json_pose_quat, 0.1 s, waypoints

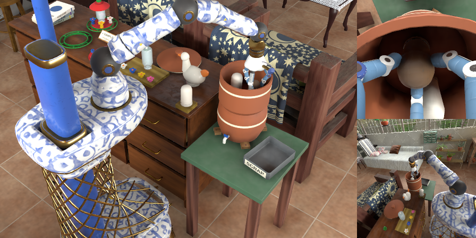R 577 -313 292, 0 -5 -100, -74 67 -4, 42, tips 0 -30 146, 25 14 145, -25 15 145. Base. Camera -713 -1103 1412, 54 52 -66, 68 -73 -1
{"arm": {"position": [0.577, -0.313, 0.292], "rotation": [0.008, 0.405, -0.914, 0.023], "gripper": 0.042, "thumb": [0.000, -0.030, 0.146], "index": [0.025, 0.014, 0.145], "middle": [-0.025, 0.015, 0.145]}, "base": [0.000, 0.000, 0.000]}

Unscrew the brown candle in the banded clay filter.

{"arm": {"position": [0.577, -0.314, 0.292], "rotation": [0.008, 0.398, -0.917, 0.023], "gripper": 0.030, "thumb": [0.000, -0.031, 0.146], "index": [0.025, 0.014, 0.146], "middle": [-0.025, 0.015, 0.146]}, "base": [0.001, 0.000, 0.000]}
